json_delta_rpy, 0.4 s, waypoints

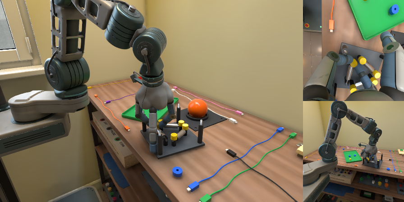R 386 -358 48, 16 18 -97, 76 -65 1, 11, tips 0 -14 155, 98 0 155, 0 15 155, -98 0 156. Base. Camera 95 -787 345, 50 78 -38, 83 -55 -3

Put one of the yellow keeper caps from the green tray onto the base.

{"arm": {"position": {"x": 0.2, "y": 0.1, "z": 3.0}, "rotation": {"roll": 0.6, "pitch": 0.3, "yaw": -0.2}, "grip": 0.00, "thumb": {"thumb_x": 0.0, "thumb_y": 28.6, "thumb_z": -19.7}, "index": {"index_x": -0.1, "index_y": 0.0, "index_z": 0.1}, "middle": {"middle_x": 0.0, "middle_y": -42.3, "middle_z": -36.1}, "ring": {"ring_x": 0.0, "ring_y": 0.0, "ring_z": 0.1}}}
